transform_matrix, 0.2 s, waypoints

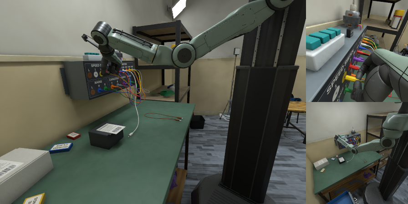R 475 -644 1105, 10 -46 -88, -94 -34 7, 0, tips 22 46 128, 25 64 130, 8 52 79, -13 50 71. Base. Camera 868 90 1173, -69 -67 -28, -69 73 -3
matrix: 0.329 -0.938 0.105 0.475 -0.820 -0.339 -0.461 -0.644 0.468 0.066 -0.881 1.105; gripper: 0.000; thumb: 0.022 0.046 0.128; index: 0.025 0.064 0.130; middle: 0.008 0.052 0.079; ring: -0.013 0.050 0.071
base: 0.000 0.000 0.000

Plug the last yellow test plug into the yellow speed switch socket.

matrix: 0.329 -0.939 0.104 0.477 -0.820 -0.338 -0.462 -0.647 0.469 0.067 -0.881 1.106; thumb: 0.027 0.069 0.114; index: 0.030 0.043 0.115; middle: 0.008 0.052 0.076; ring: -0.013 0.051 0.069
